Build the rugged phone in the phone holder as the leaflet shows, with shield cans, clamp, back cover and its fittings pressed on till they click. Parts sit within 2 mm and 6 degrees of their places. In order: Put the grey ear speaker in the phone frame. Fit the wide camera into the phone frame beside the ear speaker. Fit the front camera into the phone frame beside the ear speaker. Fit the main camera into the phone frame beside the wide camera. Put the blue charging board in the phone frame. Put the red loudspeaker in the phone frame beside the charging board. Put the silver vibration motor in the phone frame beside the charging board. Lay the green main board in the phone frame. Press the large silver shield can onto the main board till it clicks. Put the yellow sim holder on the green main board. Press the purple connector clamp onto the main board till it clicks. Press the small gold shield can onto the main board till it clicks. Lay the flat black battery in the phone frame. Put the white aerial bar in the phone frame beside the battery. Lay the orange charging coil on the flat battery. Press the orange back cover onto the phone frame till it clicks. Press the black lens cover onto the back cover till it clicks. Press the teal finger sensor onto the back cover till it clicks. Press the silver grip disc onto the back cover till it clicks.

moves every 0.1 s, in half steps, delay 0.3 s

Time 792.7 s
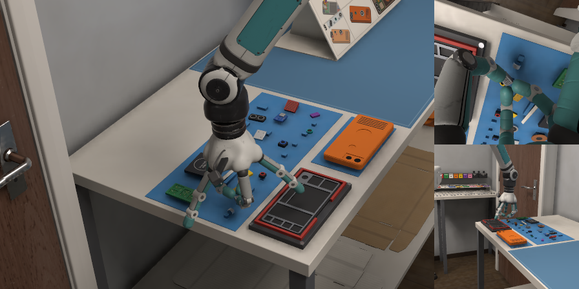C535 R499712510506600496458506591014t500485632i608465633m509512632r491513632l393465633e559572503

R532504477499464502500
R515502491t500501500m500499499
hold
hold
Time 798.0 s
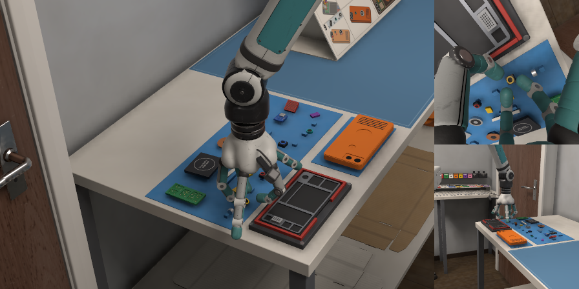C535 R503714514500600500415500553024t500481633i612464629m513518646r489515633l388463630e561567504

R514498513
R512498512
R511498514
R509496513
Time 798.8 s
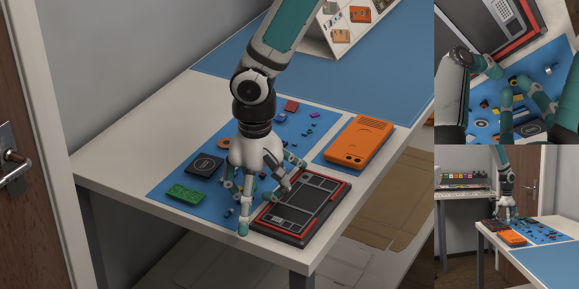C535 R506715518500600500415500553024t500481633i612464629m513518646r489515633l388463630e562567506

R502490501
hold
hold
R493498506500498500500t500502500m498497489r501498500
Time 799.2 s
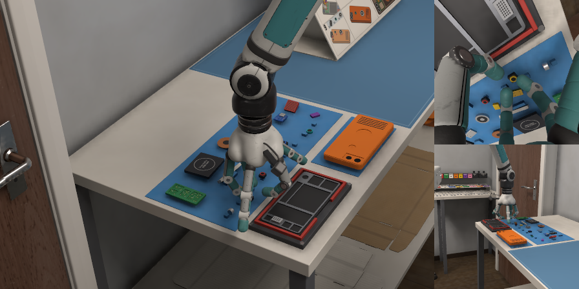C535 R506712517500600500415500553024t500481633i612464629m513518646r489515633l388463630e563566506

R486498511
R483506514501496498500
R483512512m499499495
R492508507500498500500
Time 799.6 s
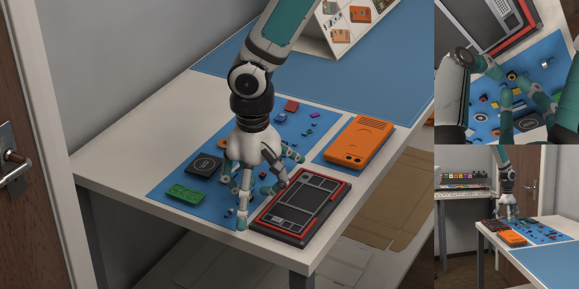C535 R504712518500600500415500552021t500482633i612464629m511515641r489515633l388463630e563566506

hold
hold
hold
R500504500
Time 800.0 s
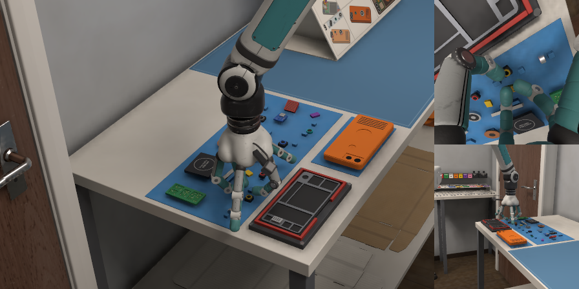C535 R502714520501600500414501551018t500483633i612464629m510514633r490514633l388463630e561570507

R500510500
R503512499
R504512500
R504510500
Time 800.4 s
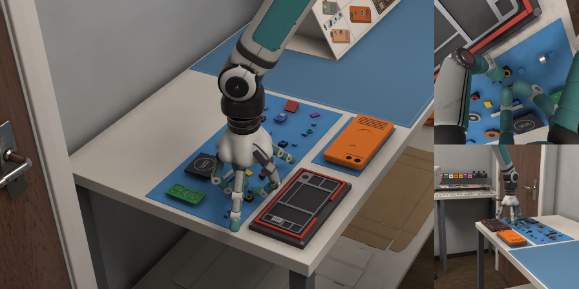C535 R501715520501600500414501551018t500483633i612464629m510514633r490514633l388463630e561570507

R502508501
hold
hold
R504500500
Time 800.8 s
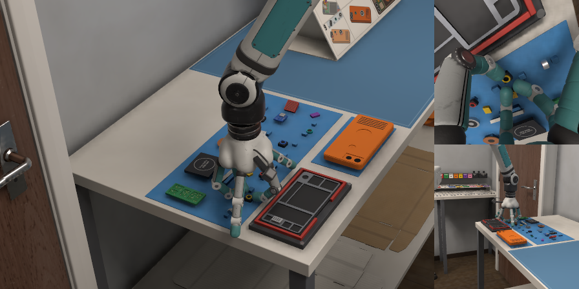C535 R501718520501600500414501551017t500483633i612464629m510513633r490514633l388463630e560572508

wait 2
Rm501502501
R506502501
Rm501502502
R504502500500498500500
R504502500
R504502500500500500500
Rt500502500m500501502r501499500
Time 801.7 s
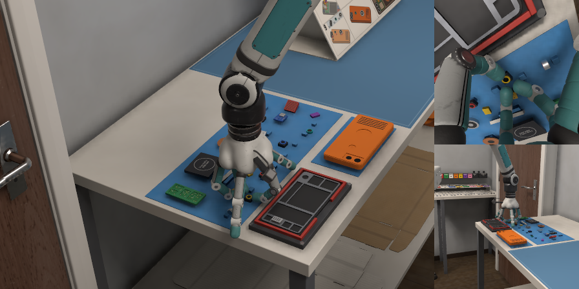C535 R501718520500600500414500551017t500483633i612464629m510513632r490514633l388463630e559572508

Rt500505500m498497501r503496500
Rt500505500
R507502499t500505500m497497501r503496500
Rt500505500m497497501r503496500
Rt500500499m498497501r500499499
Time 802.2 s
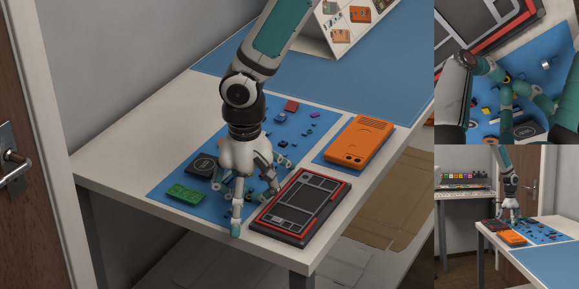C535 R501718520500600500414500550013t500486633i612464629m509512632r491512633l388463630e559572508

Rt500502498i499500501m500500499r501498498
Ri497501503m500500499l501501501
R504500500i496501503l502501502
R503494499i496501503
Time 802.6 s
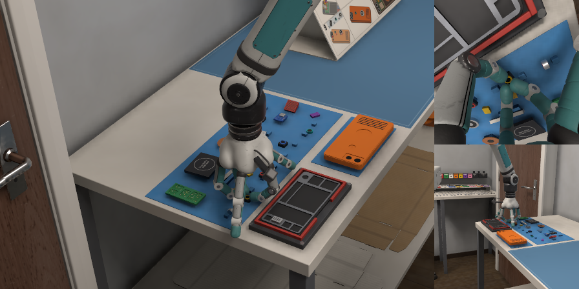C535 R501718520500600500414500550009t500488634i612464629m507509632r492511634l388463630e559572508

R503486499500502500500t500502499l502500502
R507472494500514500500
R513462486500530500500
R521464474500550500500
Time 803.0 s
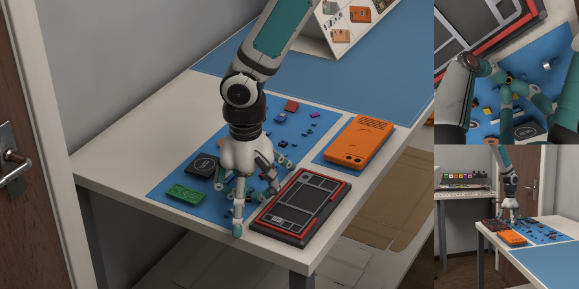C535 R502718520500600500414500550009t500488633i608465633m508510632r492511633l389464631e560572508

R527472464500570500500
R532480458500584500500
R534486454500590500500
R536492455500592500500
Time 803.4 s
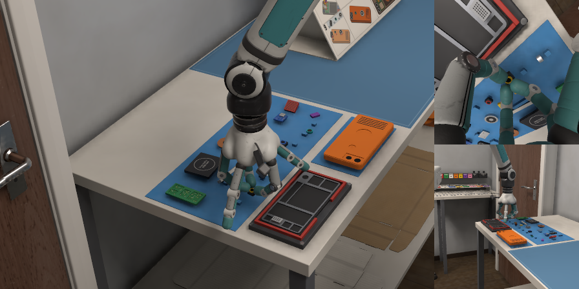C535 R505711516500600500432500574009t500488633i608465633m508510632r492511633l391464633e562566505

R536496455500592500500
R533500456500590500500
R532506459500584500500
R526512466500566500500
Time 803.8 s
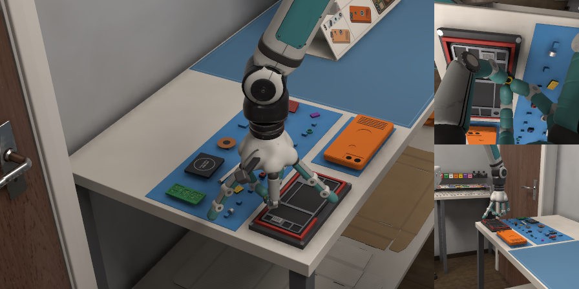C535 R512709506500600500494500600009t500488633i608465633m508510632r492511633l391464633e565560500

R520516476500546500500
R512512488499528502500
hold
R503500499500502500500
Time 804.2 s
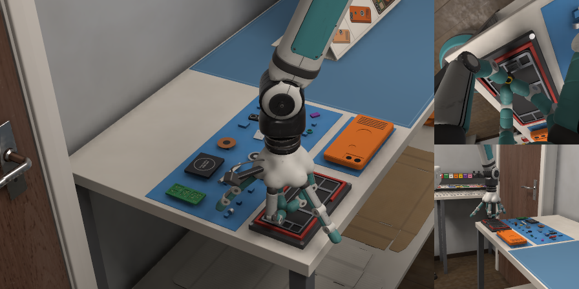C535 R517711498501600500548499588009t500488633i608465633m508510632r492511633l391464633e566558495

hold
hold
R504498502500496500500
R504498502502482501500
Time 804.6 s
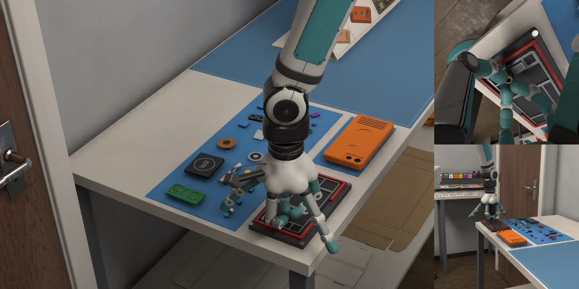C535 R518712497500600500556500583009t500488633i608465633m508510632r492511633l391464633e566559494

R503500499503466499500
R503500499503458499500
R503502499503458499500
R503502499503458499500
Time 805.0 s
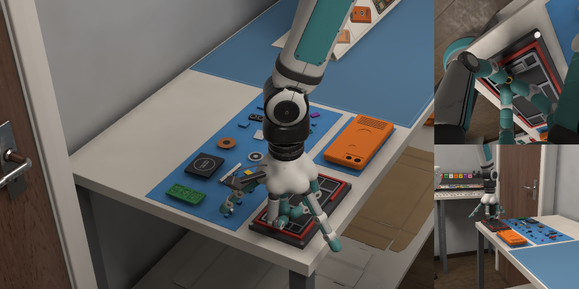C535 R518712497500600501548499588009t500488633i608465633m508510632r492511633l391464633e565559494

R503500499503460499500
R504500500502460501500
R504500500502462501500
R504502500503476499500
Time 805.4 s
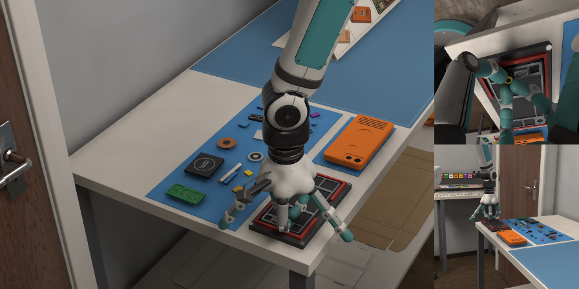C535 R518713496501600503517496598009t500488633i608465633m508510632r492511633l391464633e565560493

R504502500
hold
hold
Rt500501499i499500501r501499499
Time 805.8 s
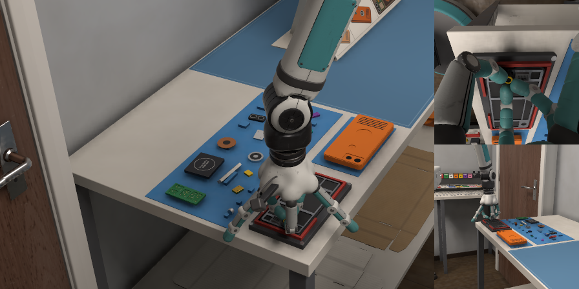C535 R519714496500600505495495600009t500488633i608465633m508510632r492511633l391464633e565560492

Ri500500501
Rt500499500i500500499m500501500r500501500
Rm501501500r499501500
Rt500498500i501500498
Rt500495500i504499496m503504500r498503500l498500498
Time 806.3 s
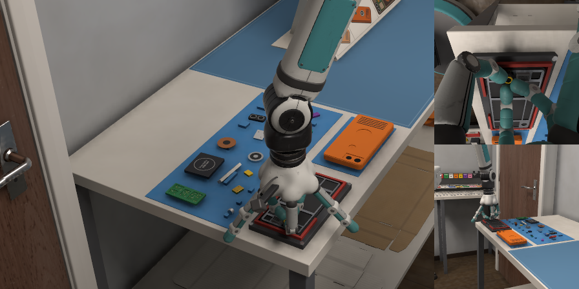C535 R519714496500600505495495600009t500488633i608465633m508510632r492511633l391464633e565560492

Ri507498494m502503501r499502500l497499497
hold
Ri506498494r500500499
R502492501l496499496
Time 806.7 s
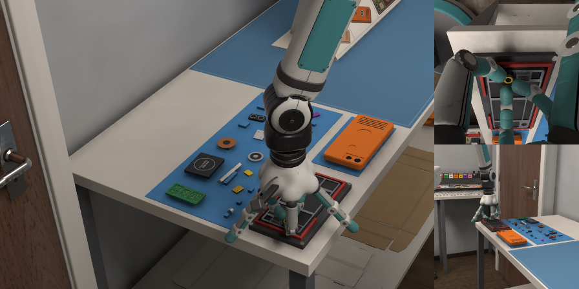C535 R519714496500600505495495600015t500485633i606466635m510513632r491513633l392465633e565560492

R502486501i503499497
R504484500
R504486500
hold
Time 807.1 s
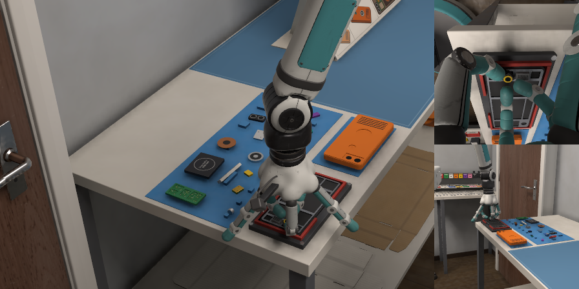C535 R519713496500600505495495600018t500483633i610464632m510514633r491513632l391464633e565560492

R500496500
hold
hold
R502498501497500501500t500502500i501500499m499498500r501499501
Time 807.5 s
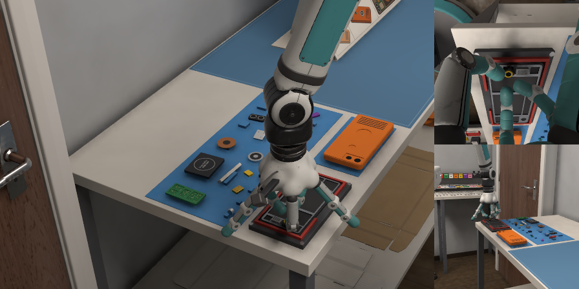C535 R519711496500600505495495600018t500483633i612464630m510514633r491513632l391465633e566558492

R502498501493500501500t500506500m497496500r503496501
R499500502493500501500r503496500
R499502502493500501500t500505499m496496499r503496499
R502506501t500504497i501499499m497496497r503496497l497499497
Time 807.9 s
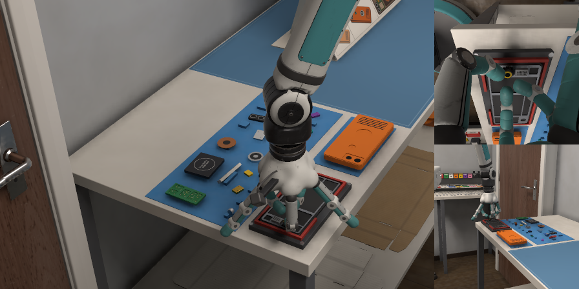C535 R519711496500600504495496600016t500484633i611464631m510513633r491513633l391465633e566558492

R503508499t500501500i502499498m499499500r501499500l496499496
R503506499t500502499m498499499r501499499
R504502500500498500500t500504497i499500501m496497497r503497497l499500499
R504500502t500500501i501500499m499500500r501500500l498499498
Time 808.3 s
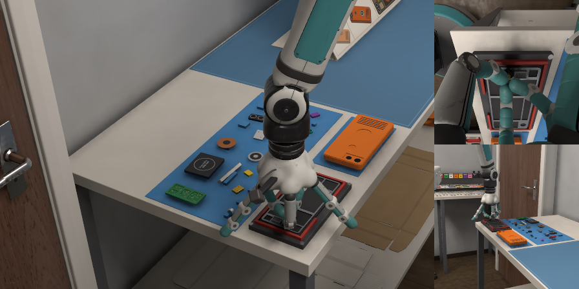C535 R518712497500600500495500600005t500490631i611464631m507508632r493508632l391465633e566559494

R501500503500496500500
R501502503500494500500l495498495
R502502501500494500500i502499498m499500500l494498494
Rl496499496
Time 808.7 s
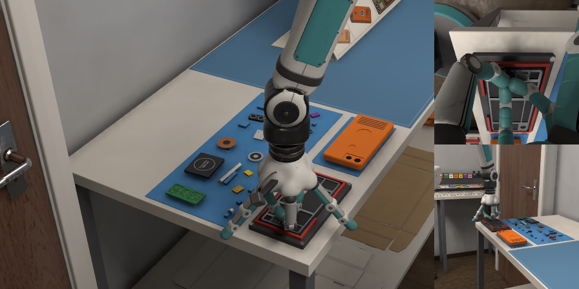C535 R518713497500600499494500600003t500492631i611464631m507508632r493507632l392465634e565560494

R503504499l497499498
Rt500498501
Rl496499496
R502496501
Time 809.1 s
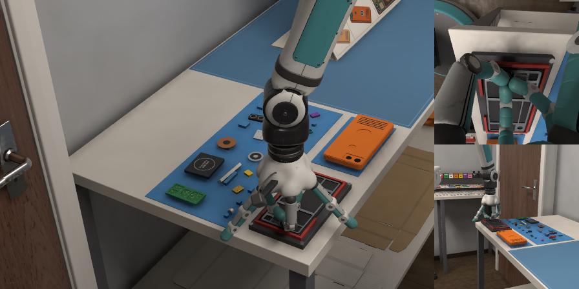C535 R518714497500600499490501600003t500491632i612463630m507508633r493508632l391464633e565560495

R504488502
R504478502
R503474499
R503482499t500501500
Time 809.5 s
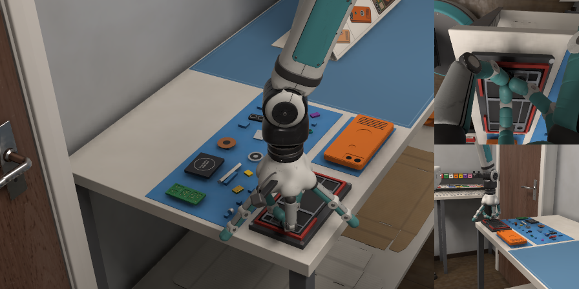C535 R518713497500600499490501600004t500490633i613463629m507508633r493508632l387463629e565560494

hold
hold
hold
hold
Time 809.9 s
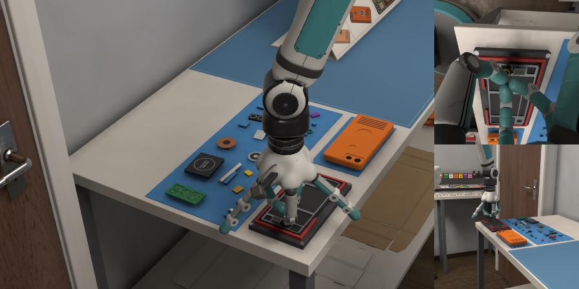C535 R518710497500600499491500600005t500490633i613463629m507508633r493508632l387463629e567557494

R503500499
R503508499
R504514500
R504512500
R503508499
R503506499
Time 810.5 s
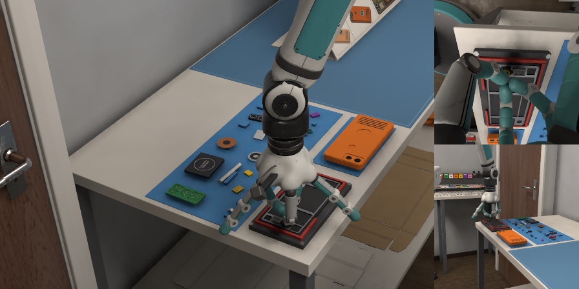C535 R518711497500600499491501600004t500490633i613463629m507508633r493508632l387463629e566558494

R503504499
R502502501500498500500
R501500503500494500500
R501502503500492500500t500499500
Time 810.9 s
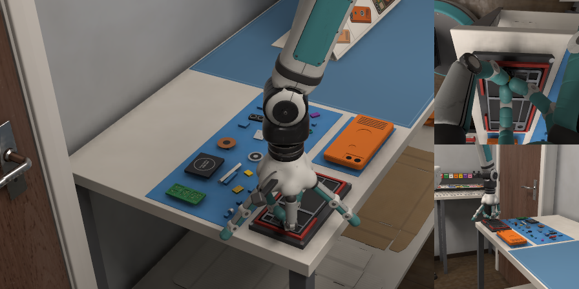C535 R518713496500600499491500600004t500490633i613463629m507508633r493508632l387463629e565560494

R502502501500494500500
R502502501
R503504499500498500500
Rr501501501
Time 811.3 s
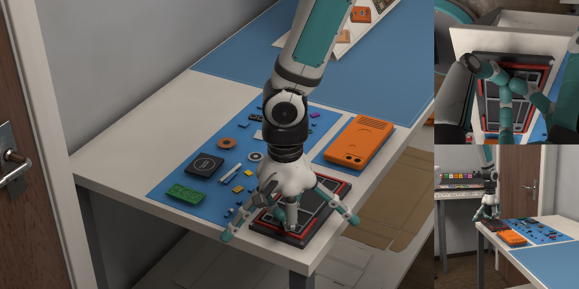C535 R518714497500600499487501599004t500491632i613463629m507508633r493508632l387463629e565560494

hold
R502496501t500498502r501502502
R502488501
R504480502r501501501
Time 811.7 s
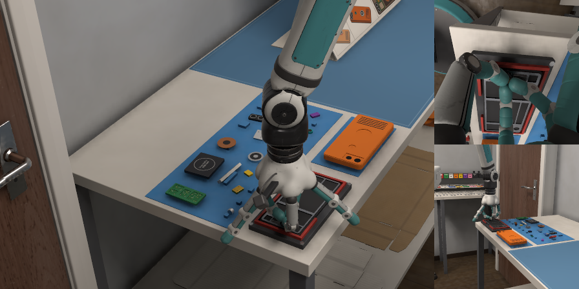C535 R518714497500600500485500599003t500491631i613463629m507508633r494507631l387463629e564561494

R504474502t500501500
R503482499
hold
R502498501
